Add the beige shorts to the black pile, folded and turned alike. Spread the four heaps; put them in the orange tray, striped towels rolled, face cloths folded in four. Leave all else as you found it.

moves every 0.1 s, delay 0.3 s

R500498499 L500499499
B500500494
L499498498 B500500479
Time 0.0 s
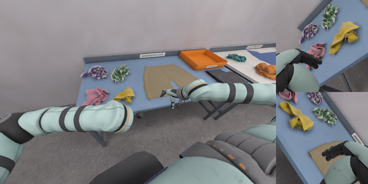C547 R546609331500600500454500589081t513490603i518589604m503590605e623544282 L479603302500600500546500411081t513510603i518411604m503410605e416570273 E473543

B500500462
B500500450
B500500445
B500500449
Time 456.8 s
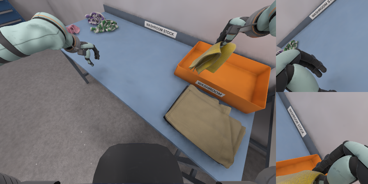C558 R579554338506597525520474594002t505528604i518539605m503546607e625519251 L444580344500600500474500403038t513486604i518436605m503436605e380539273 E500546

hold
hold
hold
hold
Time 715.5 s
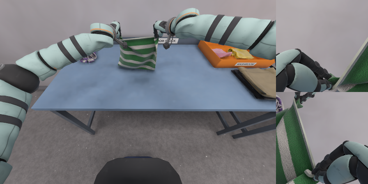C553 R525558386499580560434455560000t511534604i518537604m503543606e590527291 L473558385500576565488564424000t512468605i519456606m504459606e410550295 E500540

R501519477490495496500 L500519477496498500500
R501520476493495495500 L500520477497499499500
R500521476496495493500 L499521477498498499500
R499521476497494493500e503502499 L499521477497497499500
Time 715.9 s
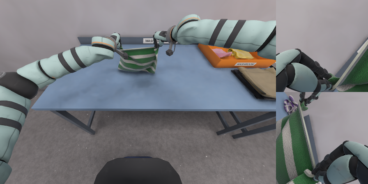C553 R525567377500588548428467561000t511534604i518537604m503543606e593526289 L473567376500580560492560421000t512468605i519456606m504459606e406555293 E500540

R500521476497494493500e503500498 L500521477497498499500
R500521476498495492500 L500521476497498499500
R499522475498495492500 L500521476497498498500
R499522475497495493500 L500522477497498498500
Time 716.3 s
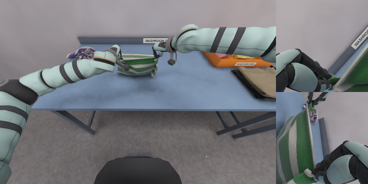C553 R525577367504591541420478557000t511534604i518537604m503543606e596526288 L473577366500582557495557418000t512468605i519457606m504459606e403561291 E500540

R500521477497495493500 L500520478498497499500e498514496
R500519479498495493500 L500517480499497499500e499512496
R500516480498495493500 L500516481499498499500
R500514481498495494500 L500514482500498499500
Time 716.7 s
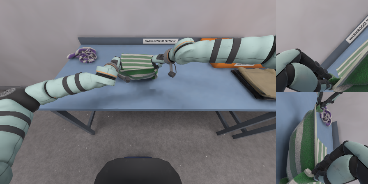C553 R525587357511591539415489551000t511534604i518537604m503543606e598527288 L473587356500584554499554416000t512468605i519457606m504458606e402569288 E500540

R499515481499496494500 L499514482500497499500
R499515482499496494500 L499515482500497498500
R500515482498495493500 L500515483500498498500
R500515482498495493500 L500514483500498499500e501512495
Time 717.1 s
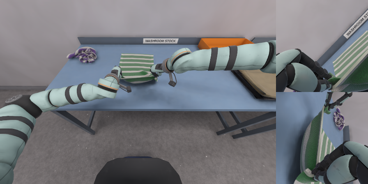C553 R525595348517591538410499544000t511534604i518537604m503543606e598529287 L473595348500584554503553416000t512468605i519457606m504458606e401575285 E500540

R499514482499496494500 L500514482500498499500e501512495
R500511484499497495500 L500512484e501511494
R500508485499497495500 L500510486e500509494
R499507486499497494500 L499509486e500508494
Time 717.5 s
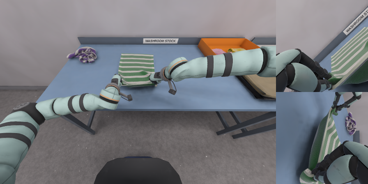C553 R525602341524590538408508538000t511534604i518537604m503543606e598530288 L473602341500584554508553416000t512468605i519457606m504458606e401582282 E500540

R499507486499498494500 L499509485e500508494
R500507486499498495500 L500509486e500508494
R500507486499498496500 L500509487e501507494
R500505488499498497500 L500506488e500506495
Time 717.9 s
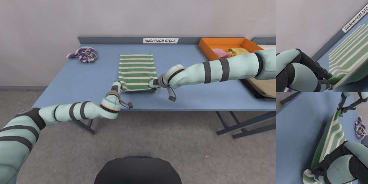C553 R525607334529588538407516533000t511534604i518537604m503543606e596531289 L473607334500584554509553416000t512468605i519457606m504458606e401586279 E500540

R500503490 L500504490e500505497
R500503491 L500503491e500504497
R501503491 L500503490e500504496
R501503490 L499503490e500504496
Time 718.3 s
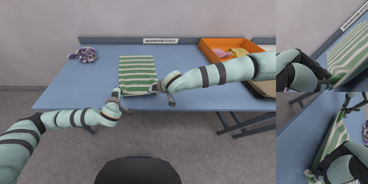C553 R525610330533586538407522531000t511534604i518537604m503543606e595532290 L473612329500584554509553416000t512468605i519457606m504458606e401590276 E500540

R500503491 L499502491e500504497
R500501495 L500501495e501501499
hold
hold
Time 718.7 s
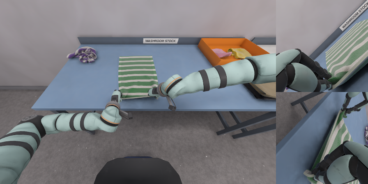C553 R525612325533586538407523530000t511534604i518537604m503543606e596533290 L473614325500584554509553416000t512468605i519457606m504458606e400592274 E500540

Rt507537477
Rt506532482i497482489m501488492 L499498499t506466481i496524487m501510493
Rt503510495i499500499m500503498 Lt503487494i498505497m500496498
Rt502487500i501520502m500519500 Lt501511499i500484500m500485500
Rt502478501i500526502m499521500 Lt501519500i500479500m501482500
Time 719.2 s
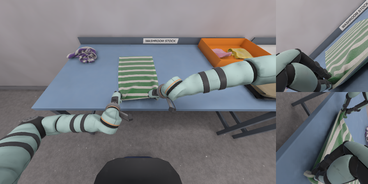C553 R525613324533586538407523530000t511534604i518537604m503543606e596534291 L473614324500584553509553416000t512468605i519457606m504458606e400593274 E500540

Rt504476500i500526500m500519498 Lt502522500i499478499m502482500
Rt502484500i499517499m500509499 Lt500515500i499486499m501487500
Rt500494499i500507499 Lt500505500i499496499
Rt499500500m500499500 Lm500497500
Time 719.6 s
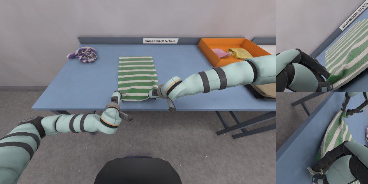C553 R525613324534586538407523530015t511527604i518551606m503557606e596534290 L473614324500585553509553416015t512474604i518446606m503447605e400593274 E500540

Rt500501500i500500501
Rm501498500
hold
hold
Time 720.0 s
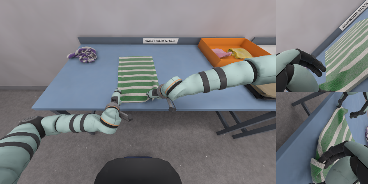C553 R525613324534586538407523530041t513513604i518566605m503566605e596534290 L473614324500585553509553416040t513487605i517434605m504434605e400593274 E500540

hold
hold
hold
Rm500499500
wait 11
Ri499500499
hold
R499499499 L500499499
R498499499
R499499499
Ri500500501m500501500
R500499499
hold
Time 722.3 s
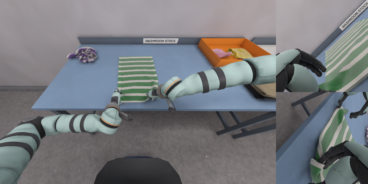C553 R525613324534586538407523530040t513513604i517565605m503565605e595534291 L473614324500585553509553416040t513487605i517434605m504434605e400593274 E500540

R500496499 L500497497
R501493498 L499495494
R502490498 L500493492
R502489498 L500493491
R501490498500503503500 L500492493499500501500
R500490499500508506500 L500490497497501501500
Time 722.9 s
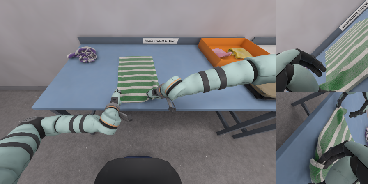C553 R525612324534586538407523530041t513513604i517566606m503566605e596533290 L473614323500585553509553416040t513487605i517434605m504434605e400593273 E500540

R501489500500511509500i501500499 L500489500496501501500
R501489499500512510500 L500488501495502501500e500492507
R501490499500512509500 L501487500495502501500e500491507
R501490500500512509500 L500487500496502501500e500493506
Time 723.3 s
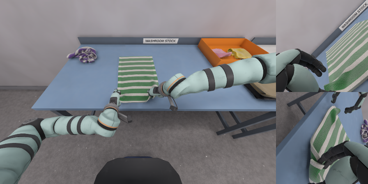C553 R525608324532588536408519535041t513513604i517565606m503566605e598531289 L473611320500586551508551414040t513487605i517434605m504434605e400594273 E500540

R500489499500512510500 L500488500496502501500e500493506
R500490499500511510500i499500501 L500488500496502501500
R501490500500511509500 L500487500496502501500
R501489499500512509500m500499500 L500487500495502501500
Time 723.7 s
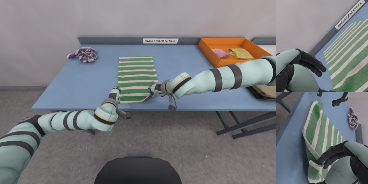C553 R526604324524592530415506552041t513513604i518565605m503566605e602532286 L473606321500589545505545411040t513487605i517434605m504434605e400591275 E500540

R501491499500509507500 L500490499
R500496499500504504500
L500498499500500500500
Ri500501500
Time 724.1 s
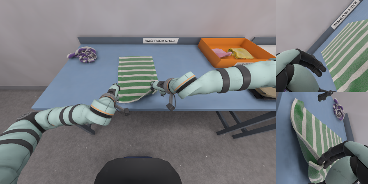C553 R525600324516595526426494567041t513513604i518565606m503566605e605533284 L473601321500592539501539408040t513487605i517434605m504434605e401589277 E500540

hold
R501499499 L500498499
R506502497499495500500e507497494
R511505495496490501500
R514506495495489502500
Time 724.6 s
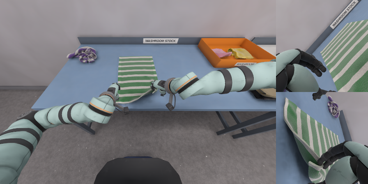C553 R525599324513596526428491569040t513513604i518565606m503566605e605533283 L473600321500593538501538407040t513487605i517434605m504434605e401589277 E500540

R514507496495489503500
R514507496495489502500
R513507495495489502500i500501499m501499499
R513507495495489502500
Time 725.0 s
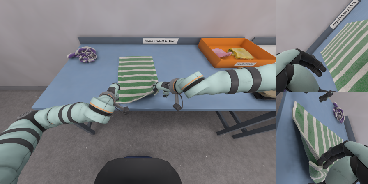C553 R530602323509597522421493561041t513513604i518565606m503566605e610533279 L473600321500593538501538407040t513487605i517434605m504434605e401589278 E500540

R513507495495488502500
R509508497496489501500
R506510500497489499500m500499500
R505511500497489498500
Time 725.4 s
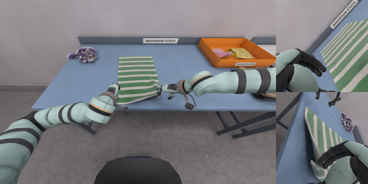C553 R536606321502599516412495547040t513513604i518565605m504565605e614531274 L473600321500593538501538407040t513487605i517434605m504434605e401589278 E500540

R504510499497489499500i499500501m500499501
R502505499498493499500
hold
hold
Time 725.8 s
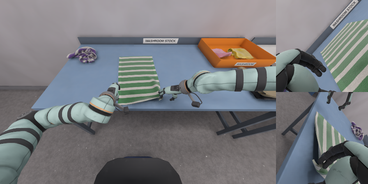C553 R539610320500599511405497531041t513513604i518566605m504565605e613530275 L473600321500593538501538407040t513487605i517434605m504434605e401589278 E500540

hold
hold
Ri500494500m500507500
Ri500489500m500518500
Rm500521500
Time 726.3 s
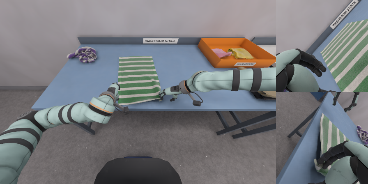C553 R540612320500600509403498525040t513513604i517566606m504565606e614532275 L473600321500593538501538407040t513487605i517434605m504434605e401589278 E500540

Rm500519499
Rm500510499
hold
hold
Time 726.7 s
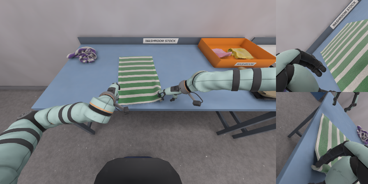C553 R540612320500600509403498525044t513513604i517556606m503583606e614532275 L473600321500593538501538407040t513487605i517434605m504434605e401589278 E500540

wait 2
R499492497t500505500i500504500m500494500
R499486496m500488500
R499483496m500488500e501492497
R498484496500501500500t500503500m500488500e499490497
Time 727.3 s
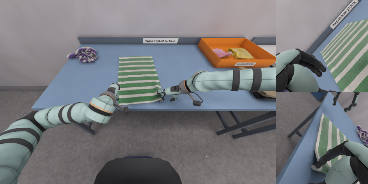C553 R540612320500600509403498525047t513513604i517555606m503589605e614532275 L473600321500593538501538407040t513487605i517434605m504434605e401589278 E500540

R496489497501507501500t500503500m500488500
R494494497501513502500m500488500
R493495496501515502500m500488500
R493495496501516502500t500499500i500499499m500498500
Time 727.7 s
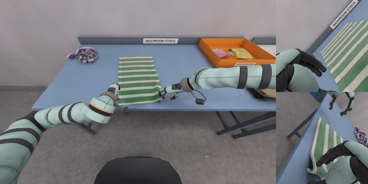C553 R539606319500600509403498526038t513517604i517559606m503577605e614529273 L473600321500593538501538407040t513487605i517434605m504434605e401589278 E500540

R493496496502516502500t500508499i500494499m500500499
R494496497502516502500t499500500i501500500m500498500
R494495498502516503500i500502500m500495500
R493495497502516503500t500497501
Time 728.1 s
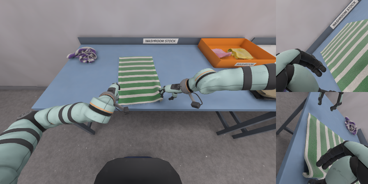C553 R537604318500599510412495546030t513519604i517559605m503564605e613525273 L473600321500593538501538407040t513487605i517434605m504434605e401589278 E500540

R493495497502516502500t500499500i500501500m500498500
R494495497502516502500t501508498i500494499
R494496497501516502500t501500500i500500501m500498500
R493496497501516502500t500499500i500501500
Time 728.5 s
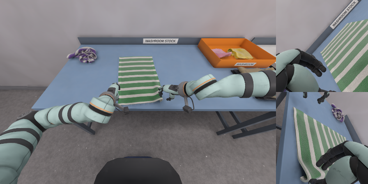C553 R534603318499599513426490566027t512520604i518558605m503561605e615530273 L473600321500593538501538407040t513487605i517434605m504434605e401589278 E500540

R494496497502516503500e490503512
R494495498502515503500
R496496498501509501500
hold
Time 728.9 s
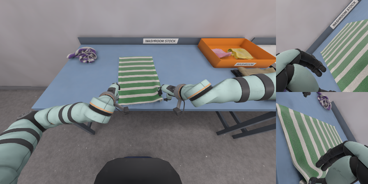C553 R531601317500599516445487582024t513522604i518557605m503560605e612533277 L473600321500593538501538407040t513487605i517434605m504434605e401589278 E500540

hold
R499504500505505502500t500496500i500504500m500504500
R499509502509509504500t500494500i500505500m500505500
R499510503511510505500i500505500
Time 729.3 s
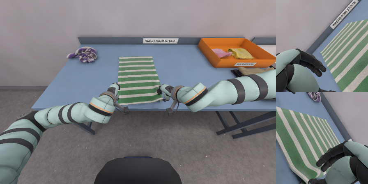C553 R530600316500598517457484589026t513520604i518559605m504559605e610533280 L473600321500593538501538407040t513487605i517434605m504434605e401589278 E500540

R498510502511511506500
R498511502511511506500
R498510502512510505500
R498510502511510505500
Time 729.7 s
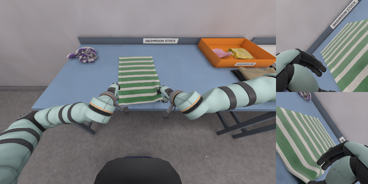C553 R530604318497596528468472591035t513516604i518563605m503563605e608540283 L473600321500593538501538407040t513487605i517434605m504434605e401589278 E500540

R498510502510510505500e489531506
R499510501507506503500e491521504
R499509500e495511501
R500509499e497506500
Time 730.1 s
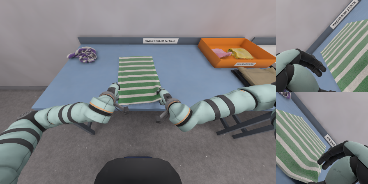C553 R529608320495590544486456588037t513515604i518564605m503564605e605555286 L473600321500593538501538407040t513487605i517434605m504434605e401589278 E500540

R500509499
R500508500
R500507501
R501504503
